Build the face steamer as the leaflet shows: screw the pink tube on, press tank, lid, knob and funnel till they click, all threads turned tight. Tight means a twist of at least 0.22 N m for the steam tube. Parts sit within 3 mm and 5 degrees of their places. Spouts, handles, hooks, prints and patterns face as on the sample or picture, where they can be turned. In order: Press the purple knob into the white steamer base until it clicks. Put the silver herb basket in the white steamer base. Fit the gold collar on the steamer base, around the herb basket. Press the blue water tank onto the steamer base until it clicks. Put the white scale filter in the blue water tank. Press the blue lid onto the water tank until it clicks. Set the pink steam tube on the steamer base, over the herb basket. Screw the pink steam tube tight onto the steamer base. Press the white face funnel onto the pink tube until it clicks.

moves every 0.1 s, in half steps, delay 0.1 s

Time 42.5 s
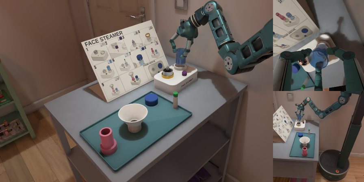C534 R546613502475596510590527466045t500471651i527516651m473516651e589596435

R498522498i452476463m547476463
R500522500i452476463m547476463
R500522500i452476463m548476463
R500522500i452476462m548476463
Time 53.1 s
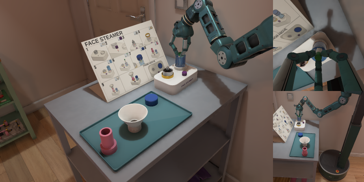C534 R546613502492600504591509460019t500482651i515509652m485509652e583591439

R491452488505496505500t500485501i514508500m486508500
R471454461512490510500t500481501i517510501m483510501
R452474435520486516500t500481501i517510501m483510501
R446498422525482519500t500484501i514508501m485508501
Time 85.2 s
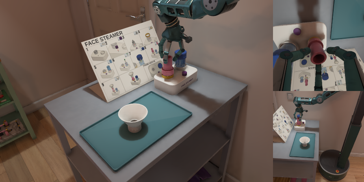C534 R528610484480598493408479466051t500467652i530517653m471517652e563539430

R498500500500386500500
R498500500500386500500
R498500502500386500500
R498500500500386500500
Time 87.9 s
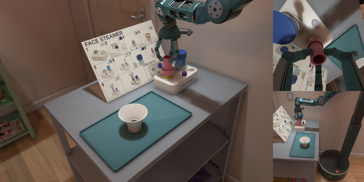C534 R528610484486598484435479427038t500472652i522513652m476514652e565542428

R502498498500614500500
R502498498500614500500
R502498498500614500500
R502498498500612500500
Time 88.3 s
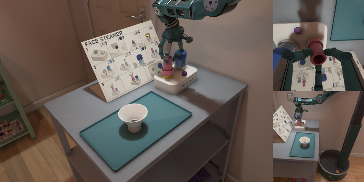C534 R528610483479598500402479501037t500472652i522513652m476514652e562537432

R502498498498612500500
R502498498498614500500
R500498498500614500500
R500498498500612500500
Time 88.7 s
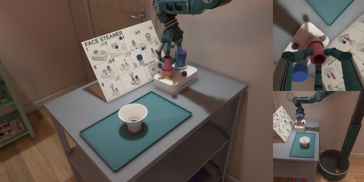C534 R528611484487598516435479573037t500472652i522513652m476514652e561533436

R500498498500614502500i476485486m526484485
R500498498500614502500
R500498498500614502500
R498498498500614502500
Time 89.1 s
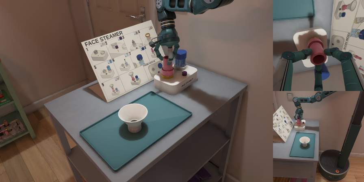C534 R528611484503598520511479597037t500472652i522513652m476514652e564535436

R498498500500614502500m525484485
R498500500502614502500m525484485
R498502500502614502500m525484485
R498504500502614502500m525484485
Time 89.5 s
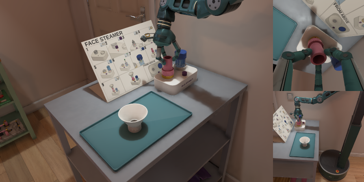C534 R528611484518598511580479557037t500472652i522513652m476514652e567540432

R498506500502610500500m525484485
R498508500502586500500m525484485
R498508500502558502500t500522491i476485487m525484486
R498508498502544502500i476485487m525483485
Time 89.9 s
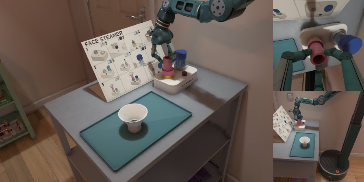C534 R528611484521598499598479498037t500472652i522513652m476514652e569543429

R498510500502542500500i476485487m525483485
R498510500500542498500i476485487m525483485
R498508500500542500500i476485487m525483485
R498508500502542500500i476485487m525483485
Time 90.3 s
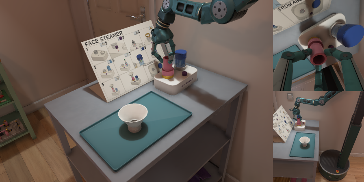C534 R528611484519598492592479468037t500472652i522513652m476514652e569544428

R498508500502540500500i476485487m525483485
R498508500500526500500i476485487m525483485
Ri476485487m525483485
Ri476485487m525483485
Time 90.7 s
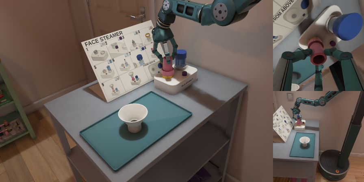C534 R528611484517598489585480451037t500472652i522513652m476514652e569545427

Ri476485487m525483485
R496508499502502498500i476485487m525483485
R498508498502514498500i477485487m525483485
R498508500500528500500i476485487m525483485
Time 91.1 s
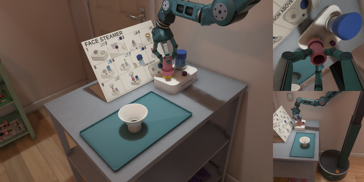C534 R528611484518598489582479447037t500472652i522513652m476514652e569545427

R498510500500534500500i477485487m525483485
R498508500500534500500i477485487m525483485
R498508500500522500500i477485487m525483485
Ri477485487m525483485
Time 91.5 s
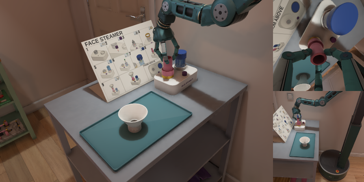C534 R528611484514598485570479432037t500472652i522513652m476514652e569546427

Ri477485487m525483485
Ri477485487m525483484
Rt500517493i482488491m520486489
R496504501t500506498i494496498m507495497
R498498500t500499500i500500501m499500500
R498498500t500499500i501500500
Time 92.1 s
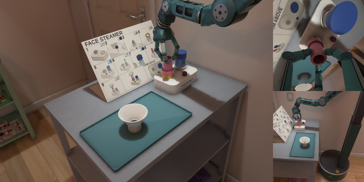C534 R528611484514598485570479432040t500471652i524514652m475514652e569546426

R498494498t500498500i501500500m499501500
R494476493502500502500t500498500i501501499m499501500
R490458484505494505500t500494500i505503499m495503500
R478456458511488512500t500489500i511506499m490506500
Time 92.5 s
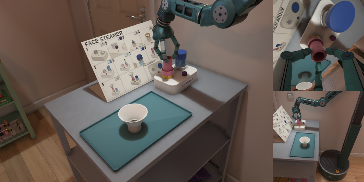C534 R526606482513598487571481432046t500468652i527516652m473516652e570548424

R467468434516484517500t500485500i515509499m487508500
R463484426521482520500t500483500i516509500m484509500
R465494428521480522500t500482500i516509500m484509500
R465502428520478524500t500482500i516509500m483510500
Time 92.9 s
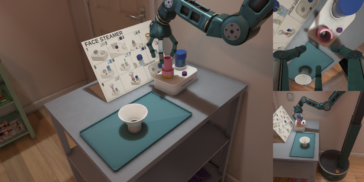C534 R519602468499600502581502441086t500448652i544526652m456525653e576558408

R463506428517478523500t500482500i516509500m484510500
R460510421513474520500t500483500i515509500m485509500
R454514414509470514500t500490500
R451516409507470511500
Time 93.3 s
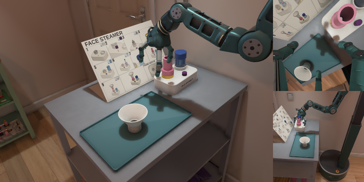C534 R509603451484598511589519458127t500427653i562536653m438536653e583564396

R448516407504468507500t500499500
R449516409500468500500
R449520411496470491500
R448520415492472483500
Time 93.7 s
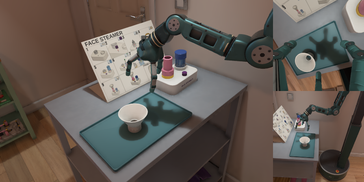C534 R498607431482598508596519480131t500426653i564537652m437537653e582564391

R450522417491474477500
R451524421491478477500
R457528426493480479500
R469530443497486486500
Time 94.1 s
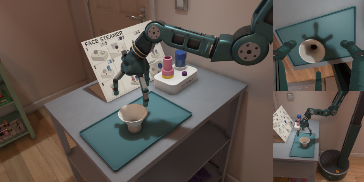C534 R488613414498600500600502497131t500426653i564537652m437537653e569560391

R482528467499492496500
R493518487498496500500
hold
hold
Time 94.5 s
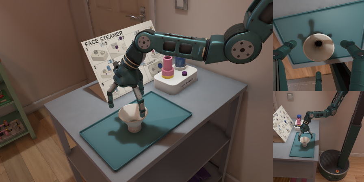C534 R486617409500600500600500501131t500426653i564537652m437537653e567559391

hold
hold
hold
R500500500
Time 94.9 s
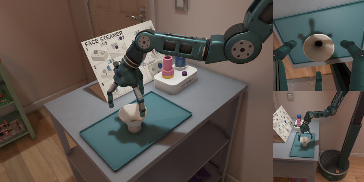C534 R486617410500600499600500501131t500426653i564537652m437537653e567559391

hold
hold
R498516500t500506500i495497500m504498500
R498534500
R500538500502500500500
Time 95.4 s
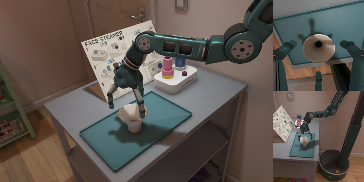C534 R486620410500600499600500501123t500430653i560535652m439535653e566559391

R500532500t500502500i495497500m504498500
R502526500i495497500m504498500
R502520500t500502500i495497500m504498500
R500516500t500503500i495497500m504498500
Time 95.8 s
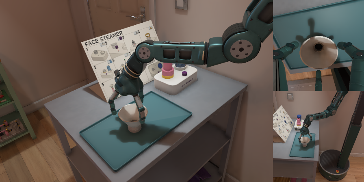C534 R486626410500600500600500501114t500433653i555532652m443533653e566559391

R500512500t500503500i495497500m504498500
Rt500503500i495497500m504498500
R500502500t500504500i495497500m504498500
R500502500t500504500i495497500m504498500
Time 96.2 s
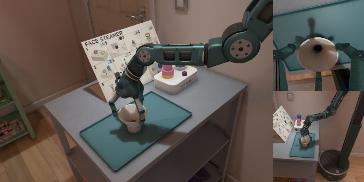C534 R486628410500600500600500501106t500436652i551529652m447531652e566559391

Rt500501500i497498500m503498500
Rt500507500i490494500m510494500
Rt500512500i483490499m516491499
Rt500515500i481489498m518489499
R500498500
R500492500
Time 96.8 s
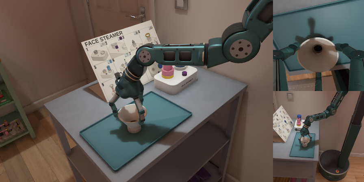C534 R486628410500600500600500501101t500438652i548528652m449529652e566559391

R502474502500498500500
R506452507501498504500
R514434524503496512500
R525426539507494521500
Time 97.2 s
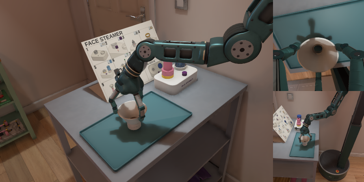C534 R486621411498600501600502502101t500438652i548528652m449529652e570560391

R534432552512492528500
R538446557515492529500
R539454563517492529500
R540458567520490526500
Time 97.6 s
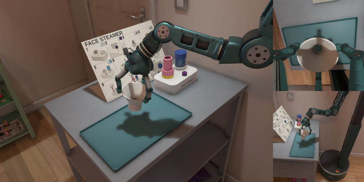C534 R493607422477597509597522509101t500438652i548528652m449529652e583565389

R543460572520490518500
R546462578518490508500
R546464584516492500500
R546464586513492493500
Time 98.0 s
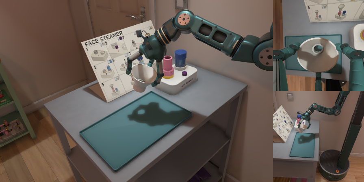C534 R502598438465591520593531520101t500438652i548528652m449529652e589566391

R546466586509490486500
R546464586504490483500
R543468581495492477500i484489498m516489499
R540470577487492470500i484489498m516489499
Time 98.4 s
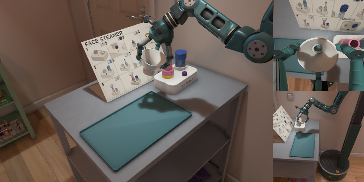C534 R513591457473593523594521528101t500438652i548528652m449529652e583562403

R535474574483492469500i484489498m516489499
R535476574479492472500i484489498m516489499
R539480573478494476500i484489498m516489499
R539484573481494480500i484489498m516489499
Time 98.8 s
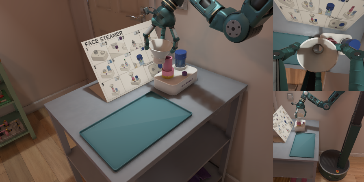C534 R521586473492599508595505532101t500438652i548528652m449529652e575550424

R531496557487494489500i484489498m516488499
R521508536495496495500i484489498m516488499
R512510516i484489498m516488499
Ri484489498m516488499
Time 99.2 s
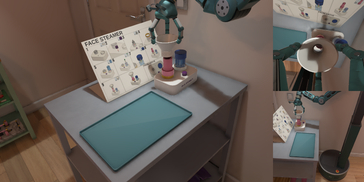C534 R527586483500600500594500535101t500438652i548528652m449529652e574543433

Ri484489498m516488499
Ri484489498m516488499
Ri484489498m516488499
R501508504i484489498m516488499
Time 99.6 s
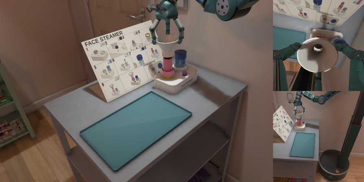C534 R527586483500600500594500535101t500438652i548528652m449529652e574543432

R503516505498500502500i484489498m516488499
R503518503i484489498m516488499
R500518500i484489498m516488499
R500518498i484488498m516488499
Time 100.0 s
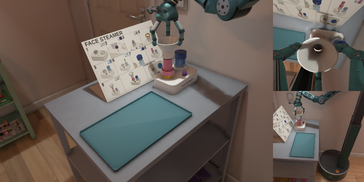C534 R528589484499600499594501535101t500438652i548528652m449529652e575543433

R500518500i484488498m516488499
R500516500i484488498m516488499
R500510500i485488498m516487499
R500506500i485488498m516487499
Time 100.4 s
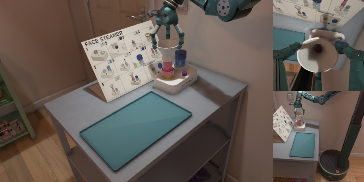C534 R528593484499600500594501535101t500438652i548528652m449529652e575544432

Ri485488498m516487499
Ri485488498m516487499
Ri485488498m515487499
R500504498t500510500i488491499m512490500
R500506498t500503500i496497500m504497500
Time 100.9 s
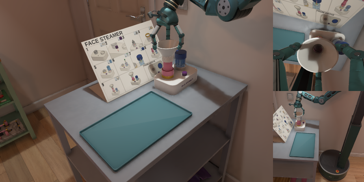C534 R528593484498600500594502535101t500438652i548528652m449529652e575544432

R500508498t500499500i501500500m499500500
R500518498502500498500t500499500i501501500m499501500
R500530498t500498500i502501500m498501500
R500542498500500498500t500497500i503502500m497502500
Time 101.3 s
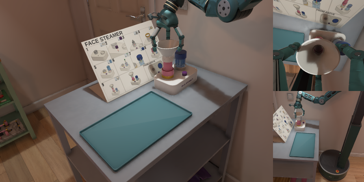C534 R528596484500600500594500535103t500436652i549528652m448530652e575545431

R500548498500500498500t500493500i510506500m493504500
R500546500i510506500m493504500
R500538500t500497500
R500530500
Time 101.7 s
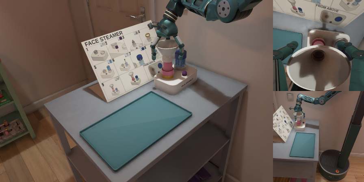C534 R528606483501600500594500535120t500430652i559534652m441534652e575544431

R500526500
R500526498
R502532498i500500501m501499501
R500534500
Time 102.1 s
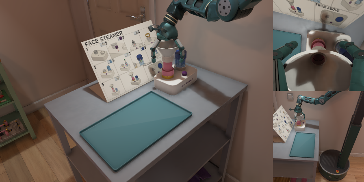C534 R528608484500600501594500535126t500429652i562536652m438536651e574544432

R502534498t500502501m503498502
R502534498i496498501m505497502
Rt500503501i495497502m507496503
hold
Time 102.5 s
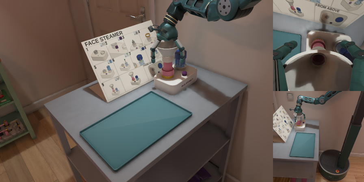C534 R528608484499600501594500535128t500429652i562536652m435537651e574543432

Rt500508501i490494502m513493503
R502532498t500506501i492496501m509495502
R502522498t500501500i498499500m502499500
R502510498t500497500i504502500m497502500
R502492498t500496500i505503500m496503500
R502472498t500496500i504502500m496502500
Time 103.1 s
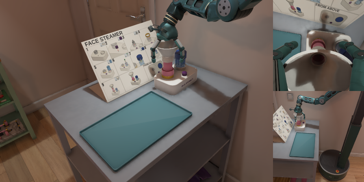C534 R528608484500600500594500535128t500429652i562536652m436537651e575545431

R500440498t500496500i503502500m497502500
R499416494500500502500t500496500i504502500m497502500
R491414477503502505500m499501501
R478424458506504509500
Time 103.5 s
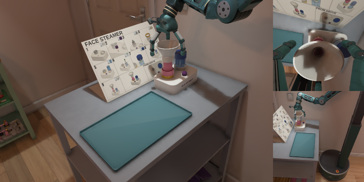C534 R527594483499600501594501535138t500424652i567539652m432540651e575546430

R465442436509506514500t500499501i500500501m501499501
R455458420513508522500
R451468411516508525500
R453470410516508525500
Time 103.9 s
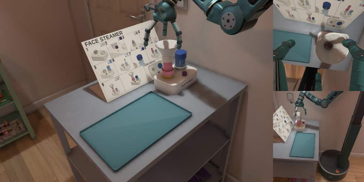C534 R519582469487599510595510531140t500422653i568539652m432539652e577555416

R456472414514508524500
R458476423511506520500
R466484442507504515500
R477490462504502509500
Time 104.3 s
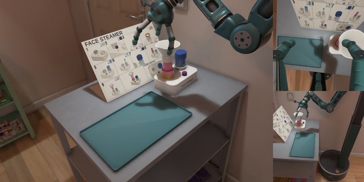C534 R509576452472594521594522528139t500422653i567539653m432539652e580561403

R490494482501502504500
R497498495
hold
hold
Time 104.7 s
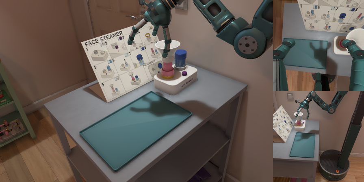C534 R507575448470593522593524527139t500422653i567539653m432539652e580562401

hold
hold
hold
hold
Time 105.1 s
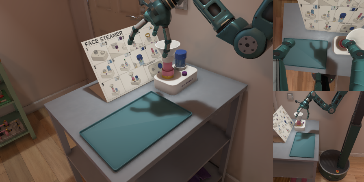C534 R507575448470593522593524527139t500422653i567539653m432539652e580562401

hold
hold
hold
hold
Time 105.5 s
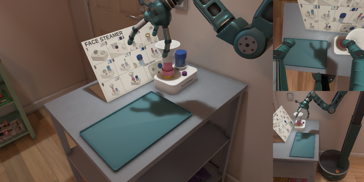C534 R507575448470593522593524527139t500422653i567539653m432539652e580562401

done
